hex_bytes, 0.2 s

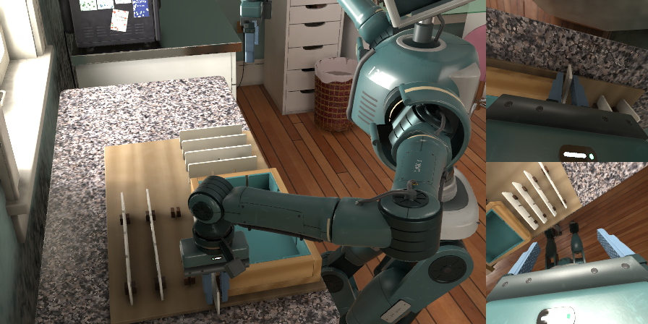R 23 495 1293, 0 100 0, 11 0 99, 110. L -47 736 714, 1 100 -1, -98 0 -22, 16. Base. Camera 773, 0 54 84, 100 0 0

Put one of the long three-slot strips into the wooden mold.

8008008008008008000008017FF806800800800FFF800800800
